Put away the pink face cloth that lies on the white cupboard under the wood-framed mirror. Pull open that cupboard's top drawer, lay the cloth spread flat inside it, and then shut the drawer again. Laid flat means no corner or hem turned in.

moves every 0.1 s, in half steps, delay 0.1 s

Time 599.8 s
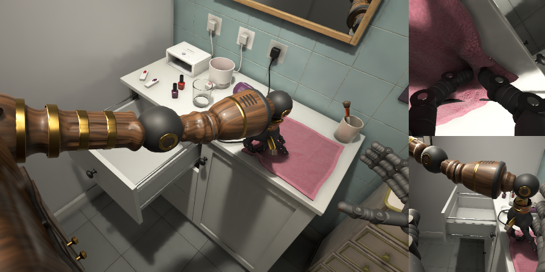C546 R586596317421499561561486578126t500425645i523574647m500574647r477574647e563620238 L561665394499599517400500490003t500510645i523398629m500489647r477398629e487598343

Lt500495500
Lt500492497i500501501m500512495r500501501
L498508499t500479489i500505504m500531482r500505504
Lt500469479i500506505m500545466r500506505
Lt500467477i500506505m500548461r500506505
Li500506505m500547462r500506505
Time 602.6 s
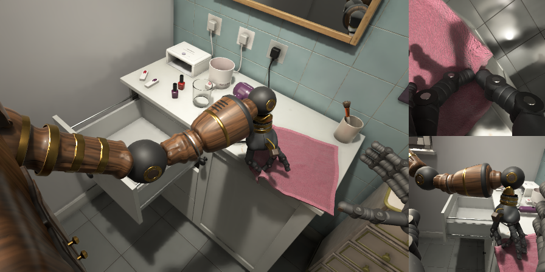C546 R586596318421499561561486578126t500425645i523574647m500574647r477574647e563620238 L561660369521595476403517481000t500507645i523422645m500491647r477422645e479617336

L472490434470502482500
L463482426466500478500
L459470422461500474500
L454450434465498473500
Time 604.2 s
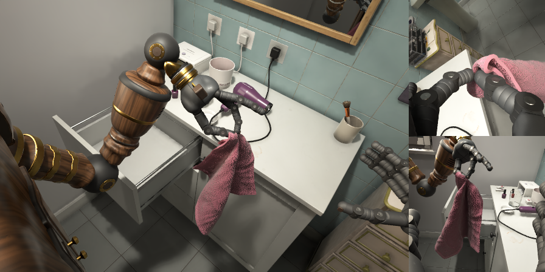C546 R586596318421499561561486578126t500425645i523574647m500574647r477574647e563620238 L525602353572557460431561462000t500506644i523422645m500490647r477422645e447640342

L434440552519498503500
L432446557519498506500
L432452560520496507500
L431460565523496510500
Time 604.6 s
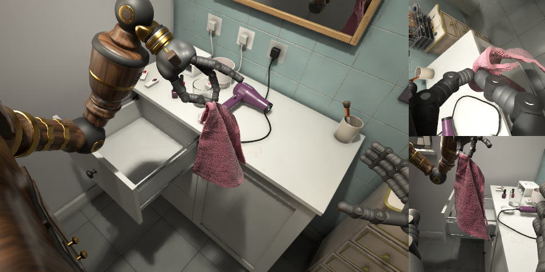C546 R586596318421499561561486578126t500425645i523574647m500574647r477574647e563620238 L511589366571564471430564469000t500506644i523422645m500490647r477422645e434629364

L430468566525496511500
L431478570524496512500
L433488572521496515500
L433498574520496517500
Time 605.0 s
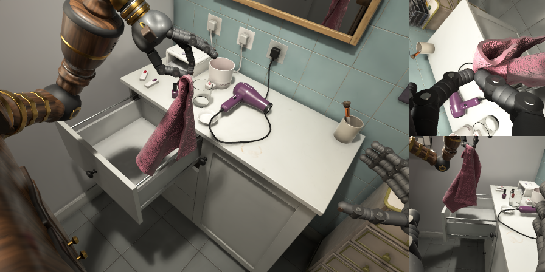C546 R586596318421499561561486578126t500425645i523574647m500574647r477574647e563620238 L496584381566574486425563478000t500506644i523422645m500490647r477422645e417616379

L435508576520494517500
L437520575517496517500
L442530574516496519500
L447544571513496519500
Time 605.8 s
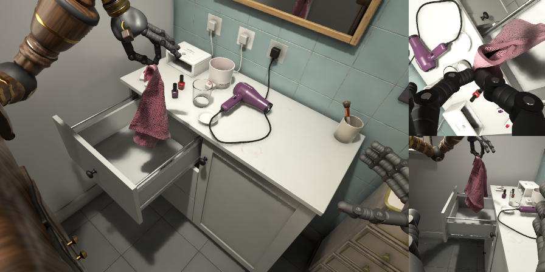C546 R586596318421499561561486578126t500425645i523574647m500574647r477574647e563620238 L472599411544590505411544486000t500506644i523422645m500491647r477422645e390605383

L485556527505500512500
L489550519504500511500
L491542516502500510500
L495534512502500507500
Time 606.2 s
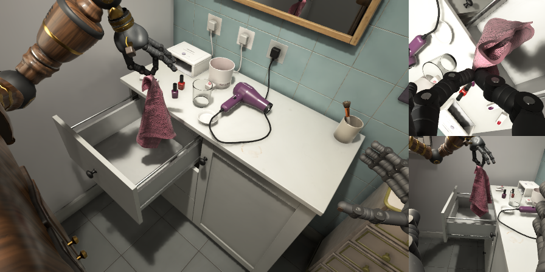C546 R586596318421499561561486578126t500425645i523574647m500574647r477574647e563620238 L469611417535593507408536486000t500506644i523422645m500491647r477422645e389609380

L495526509500500506500
L496514505
L499502502502500501500
hold
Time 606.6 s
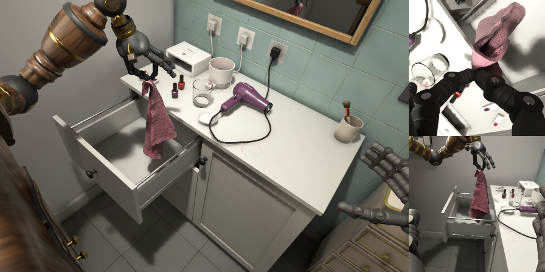C546 R586596318421499561561486578126t500425645i523574647m500574647r477574647e563620238 L468616419532594507406533487000t500506644i523422645m500491647r477422645e390612379

hold
hold
hold
hold
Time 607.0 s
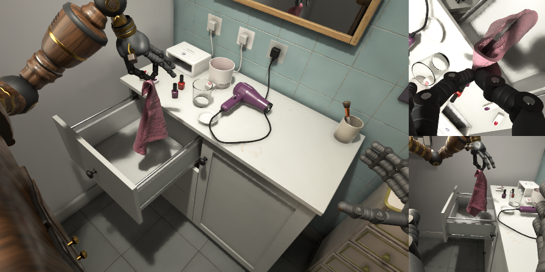C546 R586596318421499561561486578126t500425645i523574647m500574647r477574647e563620238 L468616419532594508406533487000t500506644i523422645m500491647r477422645e390612379

hold
hold
hold
hold
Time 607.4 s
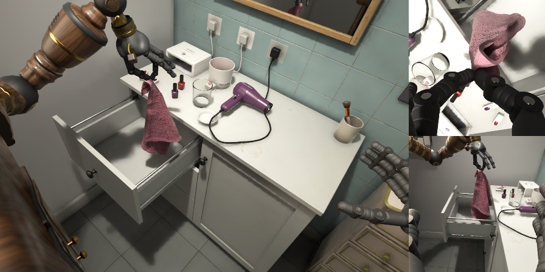C546 R586596318421499561561486578126t500425645i523574647m500574647r477574647e563620238 L468616419532594508406533487000t500506644i523422645m500491647r477422645e390612379

hold
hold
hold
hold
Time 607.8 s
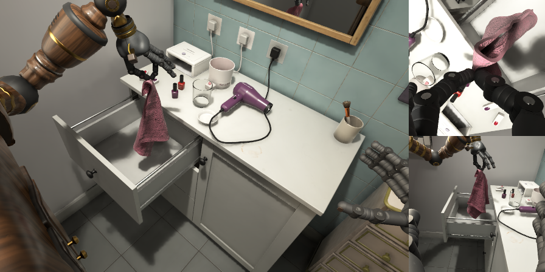C546 R586596318421499561561486578126t500425645i523574647m500574647r477574647e563620238 L468616419532594508406533487000t500506644i523422645m500491647r477422645e390612379

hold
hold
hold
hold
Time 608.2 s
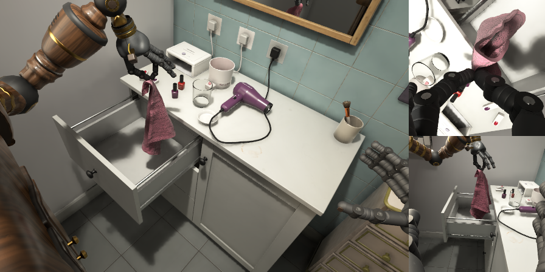C546 R586596318421499561561486578126t500425645i523574647m500574647r477574647e563620238 L468616419532594508406533487000t500506644i523422645m500491647r477422645e390612379

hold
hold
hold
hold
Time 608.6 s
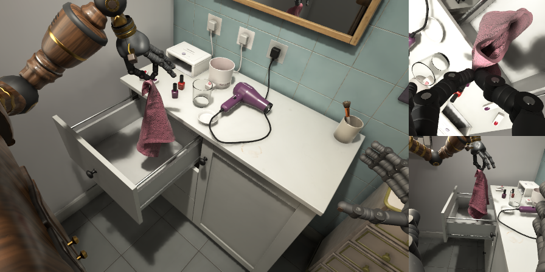C546 R586596318421499561561486578126t500425645i523574647m500574647r477574647e563620238 L468616419532594508406533487000t500506644i523422645m500491647r477422645e390612379

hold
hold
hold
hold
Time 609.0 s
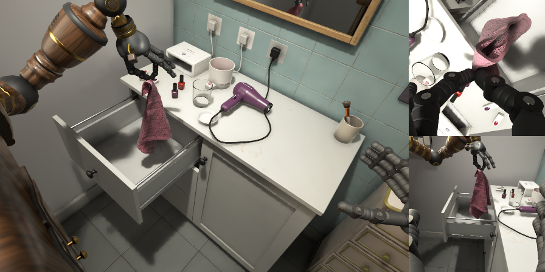C546 R586596318421499561561486578126t500425645i523574647m500574647r477574647e563620238 L468616419532594508406533487000t500506644i523422645m500491647r477422645e390612379

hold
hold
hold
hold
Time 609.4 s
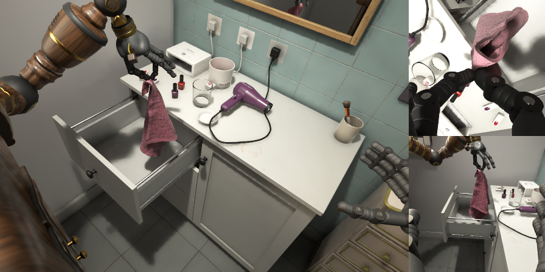C546 R586596318421499561561486578126t500425645i523574647m500574647r477574647e563620238 L468616419532594508406533487000t500506644i523422645m500491647r477422645e390612379

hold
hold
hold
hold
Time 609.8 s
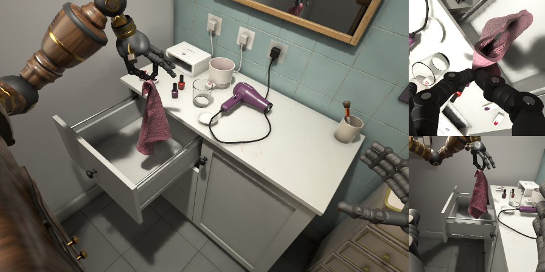C546 R586596318421499561561486578126t500425645i523574647m500574647r477574647e563620238 L468616419532594508406533487000t500506644i523422645m500491647r477422645e390612379

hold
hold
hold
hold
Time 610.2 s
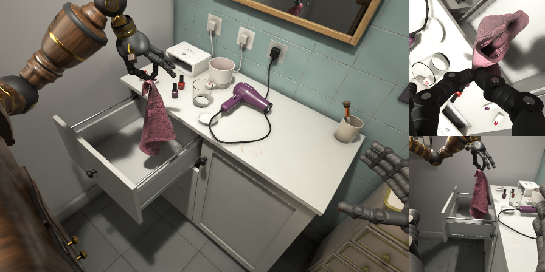C546 R586596318421499561561486578126t500425645i523574647m500574647r477574647e563620238 L468616419532594508406533487000t500506644i523422645m500491647r477422645e390612379

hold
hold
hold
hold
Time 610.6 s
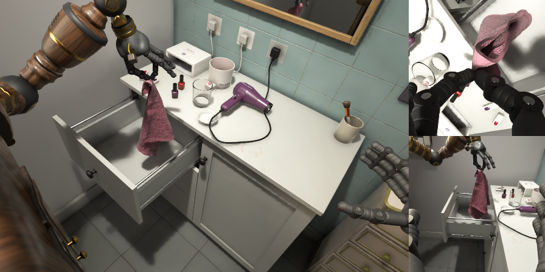C546 R586596318421499561561486578126t500425645i523574647m500574647r477574647e563620238 L468616419532594508406533487000t500506644i523422645m500491647r477422645e390612379

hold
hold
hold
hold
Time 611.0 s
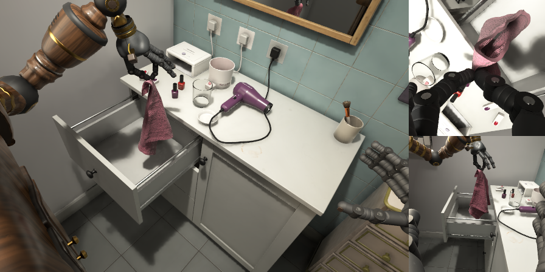C546 R586596318421499561561486578126t500425645i523574647m500574647r477574647e563620238 L468616419532594508406533487000t500506644i523422645m500491647r477422645e390612379

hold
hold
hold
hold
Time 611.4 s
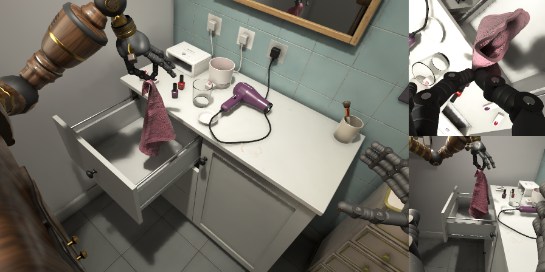C546 R586596318421499561561486578126t500425645i523574647m500574647r477574647e563620238 L468616419532594508406533487000t500506644i523422645m500491647r477422645e390612379

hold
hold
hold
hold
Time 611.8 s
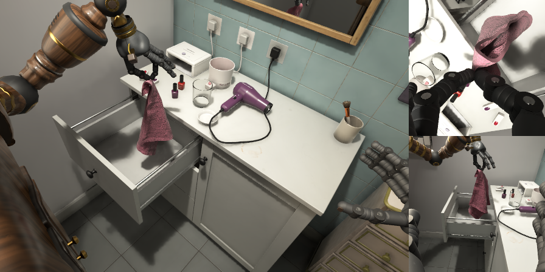C546 R586596318421499561561486578126t500425645i523574647m500574647r477574647e563620238 L468616419532594508406533487000t500506644i523422645m500491647r477422645e390612379

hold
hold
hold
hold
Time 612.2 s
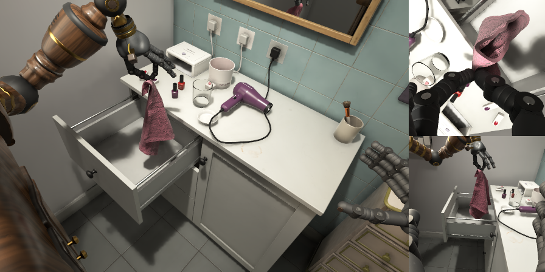C546 R586596318421499561561486578126t500425645i523574647m500574647r477574647e563620238 L468616419532594508406533487000t500506644i523422645m500491647r477422645e390612379

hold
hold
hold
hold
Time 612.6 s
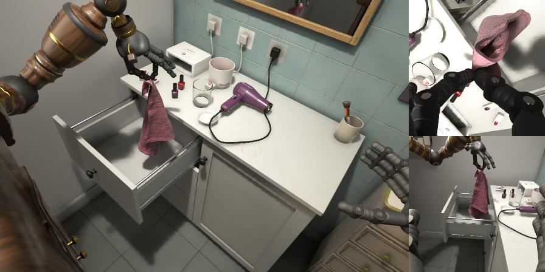C546 R586596318421499561561486578126t500425645i523574647m500574647r477574647e563620238 L468616419532594508406533487000t500506644i523422645m500491647r477422645e390612379

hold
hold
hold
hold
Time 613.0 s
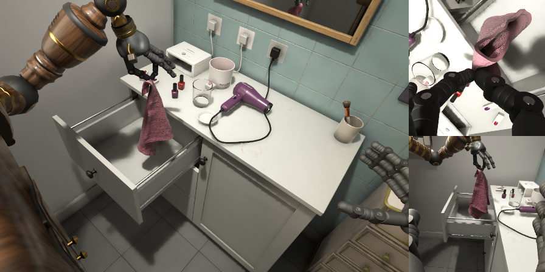C546 R586596318421499561561486578126t500425645i523574647m500574647r477574647e563620238 L468616419532594508406533487000t500506644i523422645m500491647r477422645e390612379

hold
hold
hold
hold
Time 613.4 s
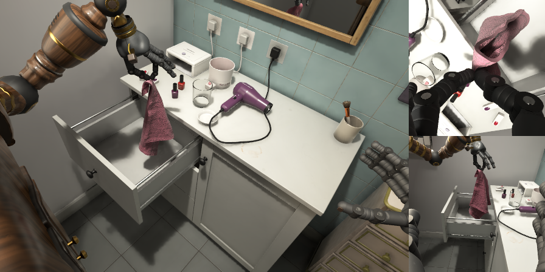C546 R586596318421499561561486578126t500425645i523574647m500574647r477574647e563620238 L468616419532594508406533487000t500506644i523422645m500491647r477422645e390612379

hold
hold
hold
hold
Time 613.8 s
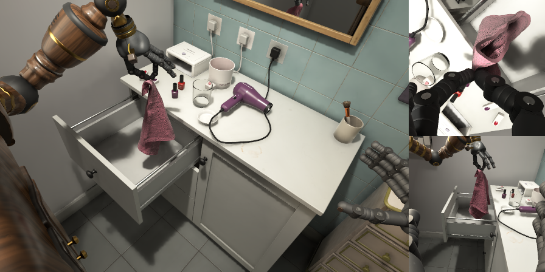C546 R586596318421499561561486578126t500425645i523574647m500574647r477574647e563620238 L468616419532594508406533487000t500506644i523422645m500491647r477422645e390612379

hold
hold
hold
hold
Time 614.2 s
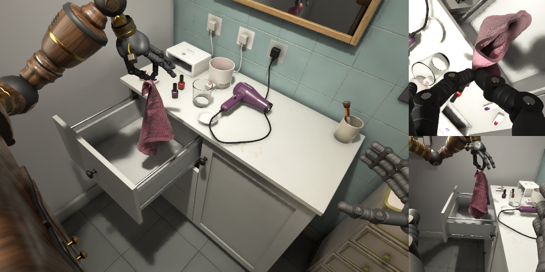C546 R586596318421499561561486578126t500425645i523574647m500574647r477574647e563620238 L468616419532594508406533487000t500506644i523422645m500491647r477422645e390612379

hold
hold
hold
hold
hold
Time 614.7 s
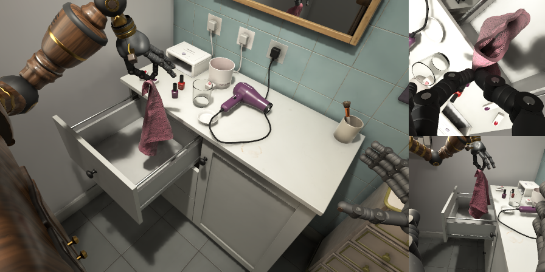C546 R586596318421499561561486578126t500425645i523574647m500574647r477574647e563620238 L468616419532594508406533487000t500506644i523422645m500491647r477422645e390612379

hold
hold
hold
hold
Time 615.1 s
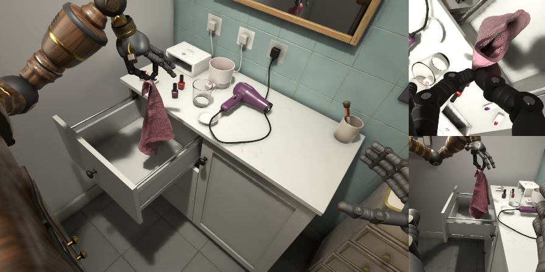C546 R586596318421499561561486578126t500425645i523574647m500574647r477574647e563620238 L468616419532594508406533487000t500506644i523422645m500491647r477422645e390612379

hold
L526516501501510496500
L550532503502520494500
L559544506502524494500
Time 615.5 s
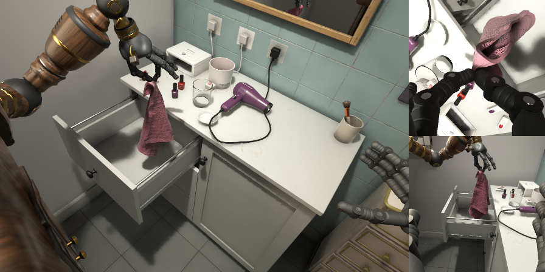C546 R586596318421499561561486578126t500425645i523574647m500574647r477574647e563620238 L471618419534594507407535492000t500506644i523422645m500491647r477422645e392613378

L554548507503524497500
L543552508503524500500
L532554509502524501500
L521560513503522503500
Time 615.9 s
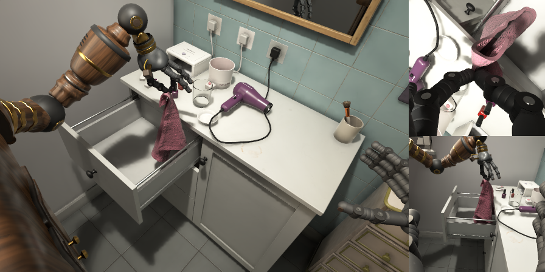C546 R586596318421499561561486578126t500425645i523574647m500574647r477574647e563620238 L482629421536593501407536509000t500506644i523422645m500491647r477422645e406622374

L514564515503520503500
R498498499 L504572517502518504500
R501500498 L501580520502518504500
R501500498 L493586523502516504500
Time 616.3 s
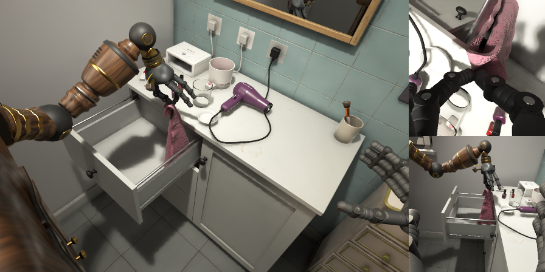C546 R586596318421499561561486578126t500425645i523574647m500574647r477574647e563620238 L484644424534594497409533523000t500506644i523422645m500491647r477422645e411627371

L485588524500514503500
L475580520500510503500
L466568518502508504500
L456558515500504506500
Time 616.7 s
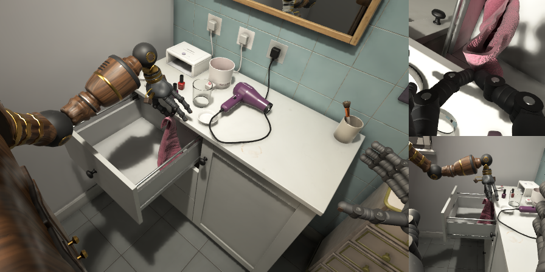C546 R586596318421499561561486578126t500425645i523574647m500574647r477574647e563620237 L481663429531595493411531532000t500506644i523422645m500491647r477422645e411629368

L447554510499502507500
L434550506498498511500
L424550503497496516500
R500498500 L418550500497492519500
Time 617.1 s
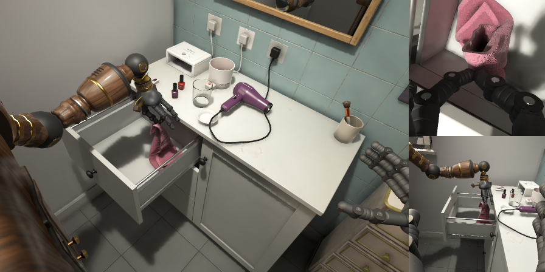C546 R586596318421499561561486578126t500425645i523574647m500574647r477574647e563620238 L468675431524597492409525532000t500506644i523422645m500491647r477422645e405630367

L413550496496490520500
L412544495494488522500
R498498499 L416542496496488520500
R500500503 L420544497494486519500
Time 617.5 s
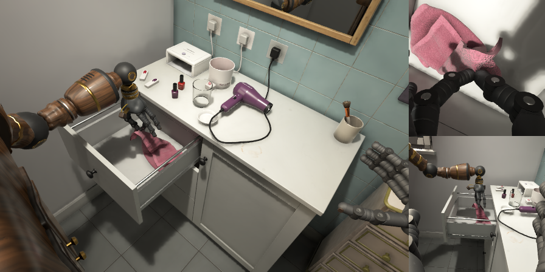C546 R586596317421499561561486578126t500425645i523574647m500574647r477574647e563620237 L449685430510599490404512525000t500506644i523422645m500491647r477422645e396630365

L420544497496486517500
L415542495496486517500
R498498499 L412542492494486519500
L413540491496486517500
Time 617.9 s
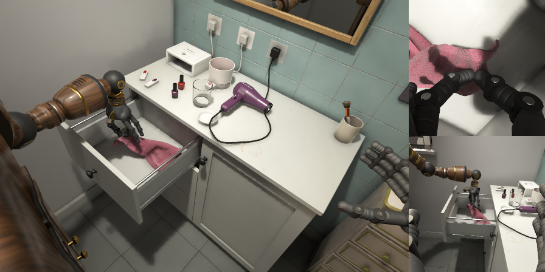C546 R586596318421499561561486578126t500425645i523574647m500574647r477574647e563620238 L431695429498599486401500514000t500506644i523422645m500491647r477422645e389629364

L420540489495486515500
L428538491495488515500
L438538492497488513500
L453538494498488511500
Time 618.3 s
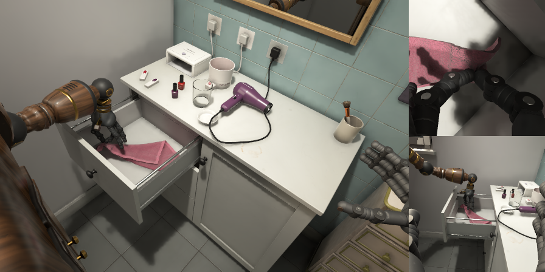C546 R586596318421499561561486578126t500425645i523574647m500574647r477574647e563620238 L414704427489598482401489504000t500505644i523422645m500491647r477422645e384628362

L466540494498488511500
L487542497499486507500
L504544501502486507500
R501500498 L521544503502486504500
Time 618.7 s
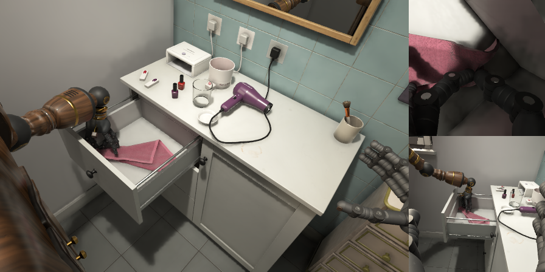C546 R586596318421499561561486578126t500425645i523574647m500574647r477574647e563620238 L407713426484597479402483494000t500505644i523422645m500491647r477422645e386630362

L534538503502488504500
R501500498 L524522502
hold
L498512496
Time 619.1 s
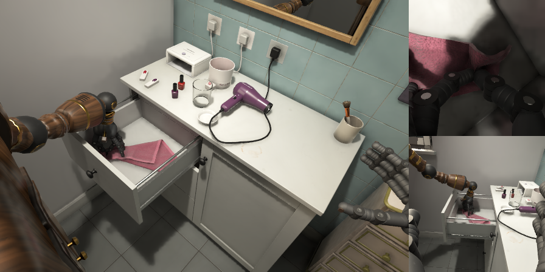C546 R586596317421499561561486578126t500425645i523574647m500574647r477574647e563620238 L413719427485597480403482487000t500505644i523422645m500491647r477423645e396632363

hold
hold
hold
R499500504 L499502502500500500500
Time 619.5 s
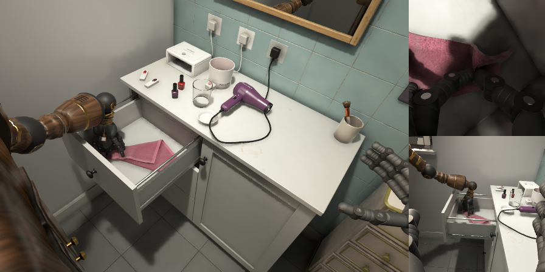C546 R586596317421499561561486578126t500425645i523574647m500574647r477574647e563620237 L413719427486597480402483487000t500505644i523422645m500491647r477423645e395632363

hold
hold
hold
hold
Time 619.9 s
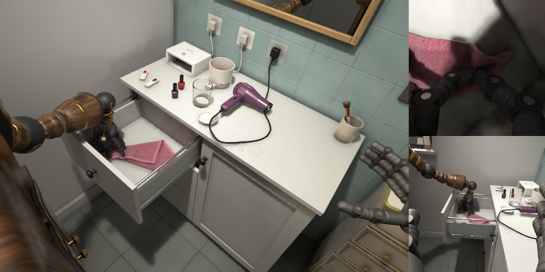C546 R586596318421499561561486578126t500425645i523574647m500574647r477574647e563620238 L413719428487597481402484487000t500505644i523422645m500491647r477422645e394632363

R500498500 L500502497
R499500504 L498502499
hold
L500500500500500500500
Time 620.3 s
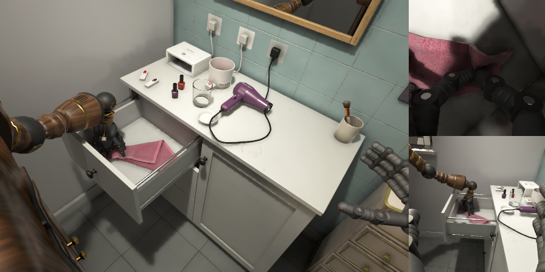C546 R586596318421499561561486578126t500425645i523574647m500574647r477574647e563620238 L413719428486597481402484486000t500505644i523422645m500491647r477422645e395632363

hold
hold
R500500500
hold
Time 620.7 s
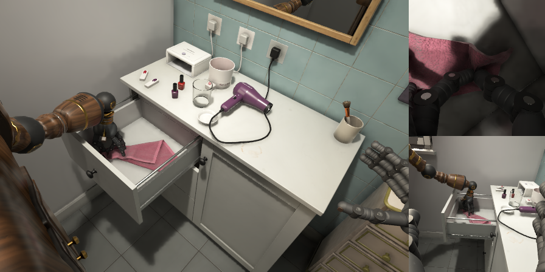C546 R586596318421499561561486578126t500425645i523574647m500574647r477574647e563620238 L413719428487597481402484486000t500505644i523422645m500491647r477422645e394632363

R498498499
L500500500
hold
L500500500500500500500
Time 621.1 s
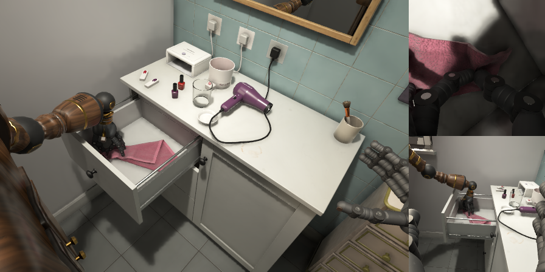C546 R586596318421499561561486578126t500425645i523574647m500574647r477574647e563620238 L413719428487597481402484486000t500505644i523422645m500491647r477421645e394632363

L500500500
hold
hold
hold
Lm500546463
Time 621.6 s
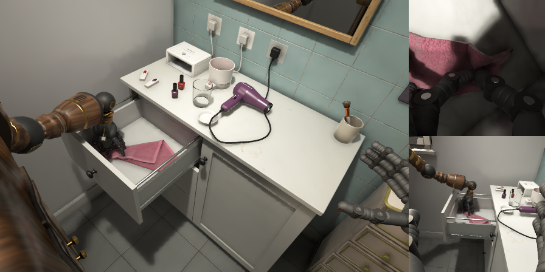C546 R586596318421499561561486578126t500425645i523574647m500574647r477574647e563620238 L413719428487597481402485486000t500505644i523422645m500491647r477422645e394632363

Lt500479486i500495497m500537474r500495497
Lt500501497i500486492m500511492r500486492
Lt500518501i500480488m500488499r500480488
Lt500521501i500484489m500483500r500483489
Lt500520501i500488491m500480502r500484488
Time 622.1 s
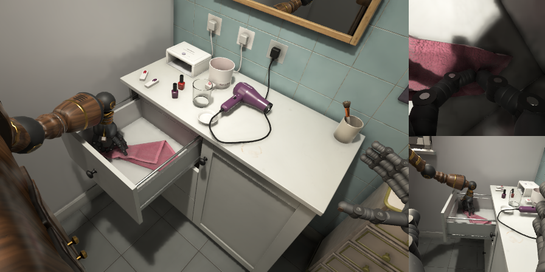C546 R586596318421499561561486578126t500425645i523574647m500574647r477574647e563620238 L413719428487597481402485486000t500510643i523410639m500493644r477410639e394632363

Lt500510501i500493494m500489501r500492493
Lm500497500r500496497
hold
Li500498498
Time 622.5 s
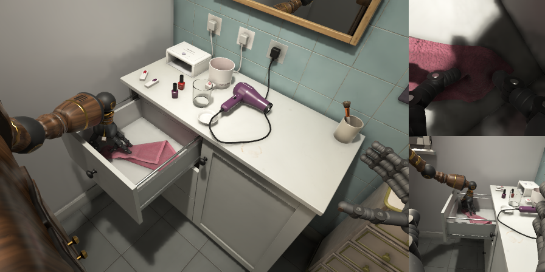C546 R586596318421499561561486578126t500425645i523574647m500574647r477574647e563620238 L413719428487597481402484486035t500527645i523398630m500475646r477397629e394632363

L497498497
L495488496498500506500
L497474495496500507500
L513458498499496504500
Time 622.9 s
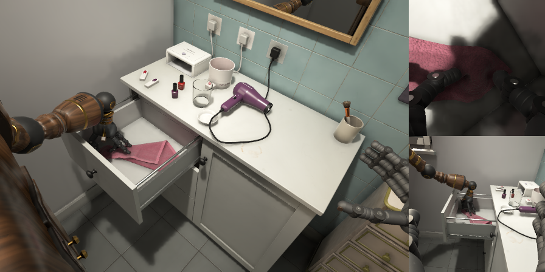C546 R586596318421499561561486578126t500425645i523574647m500574647r477574647e563620238 L413718427485597481402483486035t500527645i523399631m500475646r477397629e394632363

R498498496 L526444501502492501500
L550444503504486498500
L571452506508478497500
L588468508512472495500
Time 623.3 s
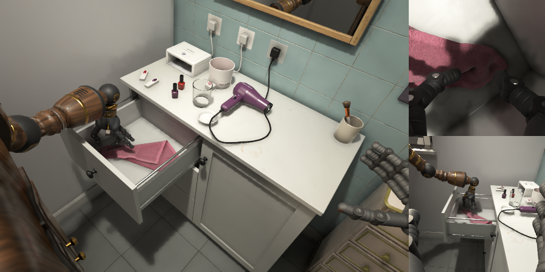C546 R586596317421499561561486578126t500425645i523574647m500574647r477574647e563620237 L419707427485597481404482480034t500527645i523399631m500475646r477397629e393631363

L595484506514470493500
L597500501515468492500
R498498499 L595512497517470493500
L585526497517472493500
